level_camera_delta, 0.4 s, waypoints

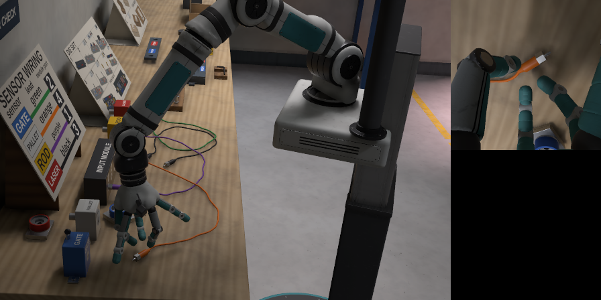R -136 855 1171, 16 98 -13, -76 21 62, 30, tips 0 -23 146, 113 -37 129, 13 19 146, -14 19 147, -113 -37 129. Base. Camera 902, 3 46 89, 100 -7 0

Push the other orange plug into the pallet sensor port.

R497530497500500500499t500500501i500500500m500500500r501499500l500500500 B500500500
